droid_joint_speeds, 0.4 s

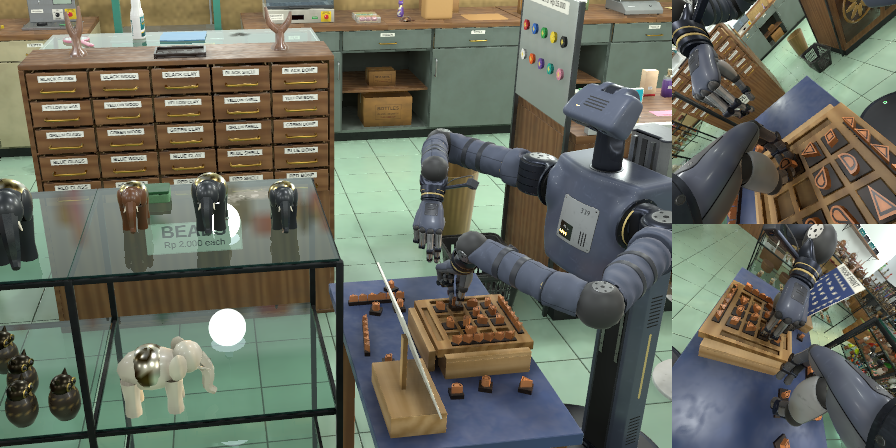R joints 94 73 -85 131 94 -58 4, 414 -187 924, 0 0 -100, 57 82 0, 26, tips 15 26 124, 23 67 126, 6 67 126, -10 40 66, -21 39 60. L joints 84 27 -84 102 106 -61 -37, 437 -34 875, 2 -3 -100, 28 96 -3, 8, tips 15 -36 124, 24 -60 125, 6 -60 125, -10 -43 56, -22 -42 50. Torso joints 578. Camera 1412 1379 1828, -38 -83 -41, -91 42 0

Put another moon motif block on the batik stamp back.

[0.00, 0.00, 0.00, -0.01, 0.00, 0.00, 0.00, 0.73, 0.000, 0.000, 0.000, 0.000, 0.000, 0.000, 0.000, 0.000, 0.000, 0.000, 0.000, 0.000, 0.000, 0.000, 0.000, -0.04, 0.00, -0.02, 0.00, -0.04, 0.03, -0.01, 1.00, 0.000, 0.000, 0.000, 0.000, 0.000, 0.000, 0.000, 0.000, 0.000, 0.000, 0.000, 0.000, 0.000, 0.000, 0.000, 0.000]
